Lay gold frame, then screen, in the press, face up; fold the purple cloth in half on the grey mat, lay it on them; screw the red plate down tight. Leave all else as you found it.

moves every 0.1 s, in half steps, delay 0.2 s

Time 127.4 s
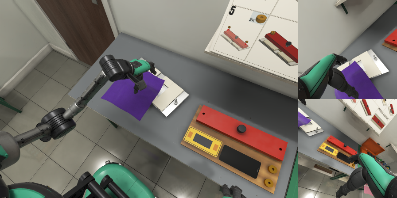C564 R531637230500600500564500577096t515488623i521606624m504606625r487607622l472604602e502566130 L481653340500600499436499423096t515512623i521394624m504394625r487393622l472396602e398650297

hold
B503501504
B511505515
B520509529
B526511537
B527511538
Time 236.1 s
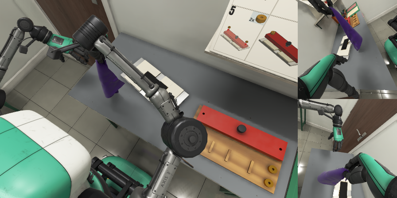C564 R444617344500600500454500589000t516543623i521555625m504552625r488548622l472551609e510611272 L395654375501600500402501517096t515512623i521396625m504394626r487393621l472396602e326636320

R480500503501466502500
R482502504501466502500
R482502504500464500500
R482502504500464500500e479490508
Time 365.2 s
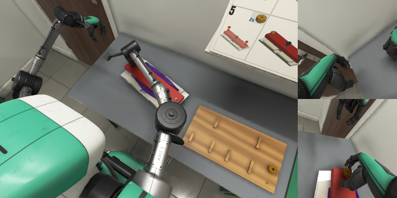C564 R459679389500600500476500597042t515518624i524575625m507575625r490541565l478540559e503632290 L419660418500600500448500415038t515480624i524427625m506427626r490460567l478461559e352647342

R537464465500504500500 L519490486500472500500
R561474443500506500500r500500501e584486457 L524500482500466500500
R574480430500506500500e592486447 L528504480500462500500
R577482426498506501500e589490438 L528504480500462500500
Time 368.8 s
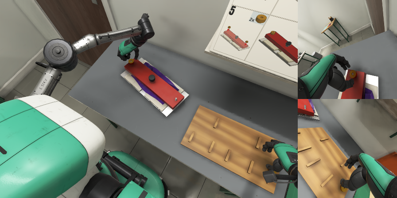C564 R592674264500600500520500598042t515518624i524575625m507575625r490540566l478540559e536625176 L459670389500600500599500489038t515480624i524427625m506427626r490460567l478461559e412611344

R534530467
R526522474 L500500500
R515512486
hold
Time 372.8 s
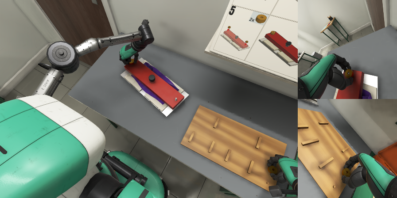C564 R600689256500600500520500598022t516529624i524565625m506567625r490540561l479540555e537626177 L458678389499600500599500489022t515473624i524435625m506437625r490460561l479460555e412615345

R492468505 Lt501491498l500499498
R478450518500494500500e497504495 Lm500505498r500499498
R460442534500488500500r500501499l500501499
R447444547500484500500 Li499505499r500499499
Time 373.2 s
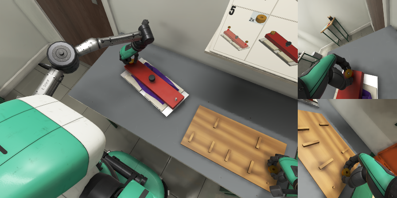C564 R599686256500600500519500598022t515528624i524565625m506567625r490541558l479541552e536625177 L458678389499600500599501489022t515473624i524435625m506437625r490459557l478459552e412615345

R444452549500484500500 Lt501490498r499498499
R445464548500484500500r499501499l500500499
R449478546500484500500
R450490545498484501500
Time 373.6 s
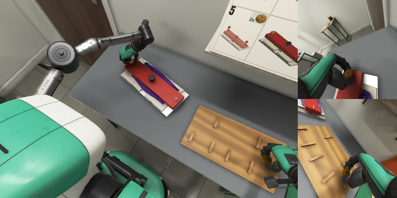C564 R589675265500600500509500600022t515528624i524564625m506567625r490542557l478542551e536626177 L458678389499600500599500489022t515473624i523436625m506437625r490458556l478459551e412615345

R449498543498486501500 Lt501489497m500506498
R449500543501486502500
R449498543503486501500
R451498542501486502500
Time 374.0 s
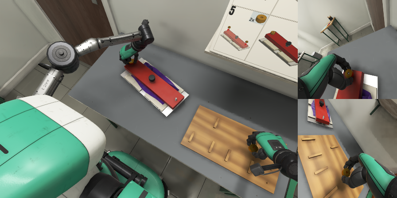C564 R578672275500600499498501600022t515528624i524564625m506567625r489542556l478542551e538626180 L458678389499600500599501489022t515473624i523436625m506437625r490457556l478458551e412615345

R449500543500484500500
R449500543500484500500
R450500545500486500500
R451498542500486500500
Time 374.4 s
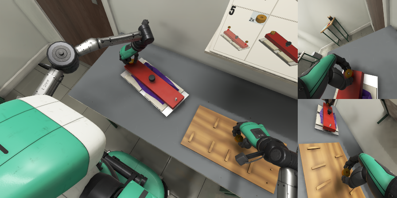C564 R568672284500600500487500599022t515528624i524564625m506567625r489542556l478542551e541626184 L458678389499600500599501489022t515473624i523436625m507437625r490457556l478458551e412615345

R451498542501486502500
R449500543501486502500
R449500543500486500500
R451500542502486499500e516498537
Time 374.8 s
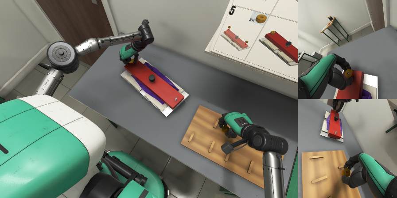C564 R557672293500600500477500597022t515528624i524564625m506567625r489542556l478542551e544627190 L458678389499600500599501489022t515473624i523436625m507437625r490457556l478458551e412615345

R451498542502484499500
R449498543500484500500
R449502543500486500500
R450500545500486500500
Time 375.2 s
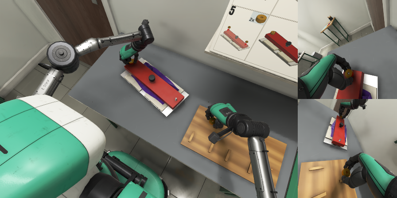C564 R548673302500600500468500595022t515528624i524564625m506567625r489542556l478542551e547627198 L458678389499600500599501489022t515473624i523436625m507437625r490457556l478458551e412615345

R449498543501486502500
R451498542501486502500
R451498542502486499500
R449500543502486499500e505496553
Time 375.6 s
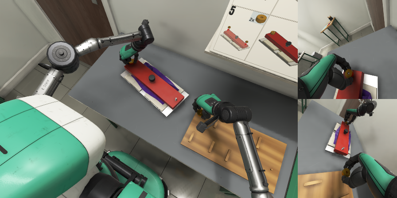C564 R535673312500600500456500590022t515528624i524564625m506567625r489542556l478542551e550628208 L458678389499600500599501489022t515473624i523436625m507437625r490457556l478458551e412615345

R449500543500486500500
R452498544500486500500
R451498542500484500500
R454500540503486501500
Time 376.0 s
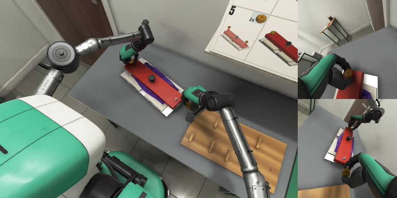C564 R525673321500600500447500585022t515528624i524564625m506567625r489542556l478542551e551628220 L458678389499600500599501489022t515473624i523436625m507437625r490457556l478458551e412615345

R458500535503488501500
R473500524500492500500
R486498511
R497498502
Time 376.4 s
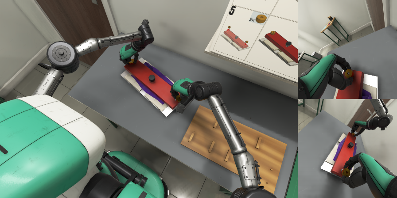C564 R516673329500600500439500579022t515528624i524564625m506567625r489542556l478542551e550629231 L458678389499600500599501489022t515473624i523436625m507437625r490457556l478458551e412615345

hold
hold
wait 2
R498502501
R498504501
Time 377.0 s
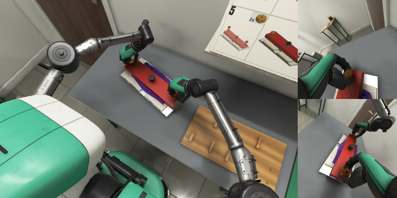C564 R513673332500600500437500578022t515528624i524564625m506567625r489542556l478542551e550629233 L458678389499600500599501489022t515473624i523436625m507437625r490457556l478458551e412615345

R497506499
R499508498
R500508500
R500508500
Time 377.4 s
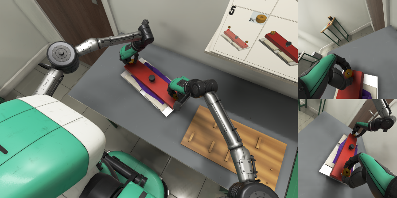C564 R513674332500600500437500578022t515528624i524564625m506567625r489542556l478542551e550629233 L458678389499600500599501489022t515473624i523436625m507437625r490457556l478458551e412615345

R500508500
R500508500
R500508500
R499508498
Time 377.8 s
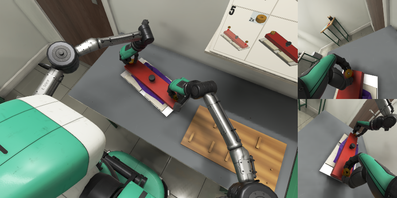C564 R513676332500600500437500578022t515528624i524564625m506567625r489542556l478542551e550630233 L458678389499600500599501489022t515473624i523436625m507437625r490457556l478458551e412615345

R499508498t501511497m500496499r500501500
R500508500
R500506500
R500498500
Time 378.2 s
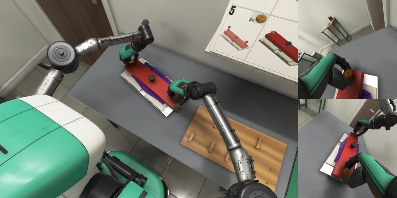C564 R513678332500600500437500578022t515528624i524565625m506567625r490542556l478542551e550631233 L458678389499600500599501489022t515473624i523436625m507437625r490457556l478458551e412615345

hold
R500500500
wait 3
R500500500500508500500 L500500500500508500500
R500500500500520500500t501515495i499491497m499492497 L500500500500522500500t501484496i500507498m499509496
R498500501500548500500t501517495 L500498500500554500500t501483496
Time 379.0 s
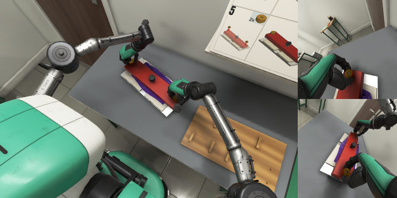C564 R513678332500600500437500578022t515529624i524565626m506567625r490543556l478542551e550631233 L458678389499600500599500489022t515473624i523436625m507437625r490457556l478458551e412615345

R498500501500578500500t502518494i498490497m500491497 L498498501500584500500t501482495i500508498m499510496
R498498501500592500500 L498498501501600497500e420456512
R497500502500594500500 L498498501501604497500
R497500502499594498500 L498498501500604500500
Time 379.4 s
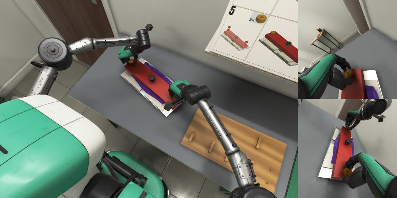C564 R513678332500600500467500594021t515529624i524564625m506566625r490543556l478542551e550629230 L458678389499600500589501454021t515473624i524436625m506438625r490457556l478458551e404611347

R498500504499594498500t502518495e492494552 L498498501500604500500e408484503
R498500504500594500500 L500498500500604500500
R499498503500594500500 L500496500501604497500e405502495
R500500504499596498500 L500496500501604497500
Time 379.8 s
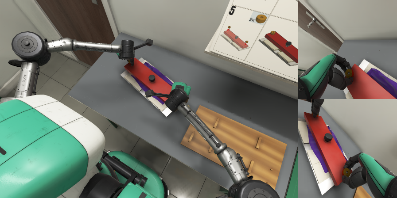C564 R513678332500600500534500594021t514529624i524564625m506566625r490543556l478542551e549628236 L458678390499600500531500405020t515473624i525436625m505439625r490457556l478458551e386605349

R500500504499594498500e463500589 L500496500499602498500
R500500504497586499500 L500496500499594498500
R501500502497580499500t505519494i499493498e462480568 L500498500501586497500t500483495i498509497
R501500502497576499500e463462561 L501496502501582497500
